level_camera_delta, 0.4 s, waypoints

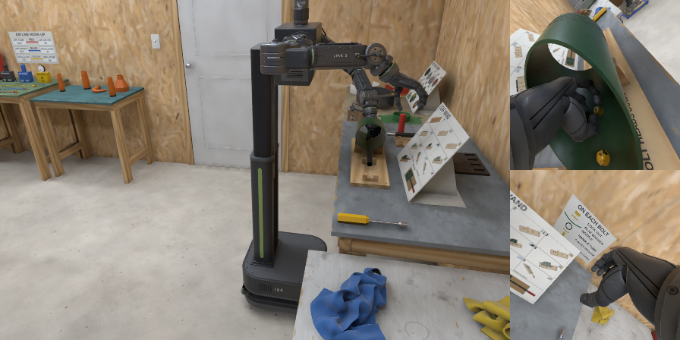R 481 344 1153, 20 98 -5, 95 -21 -23, 45, tips 12 11 105, 18 67 105, 3 68 105, -11 68 102, -23 70 92. L 524 654 1664, 0 100 0, -7 0 100, 2, tips 5 -28 90, 24 -49 91, 6 -37 59, -8 -34 53, -18 -34 47. Base. Camera 1595, -1 43 90, 100 3 0

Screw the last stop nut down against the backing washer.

R500500500500500500499t500500500m500500500r500500500 L500500500500500500506t510504500i491496500m500500500r500500500l500500500 B500500500
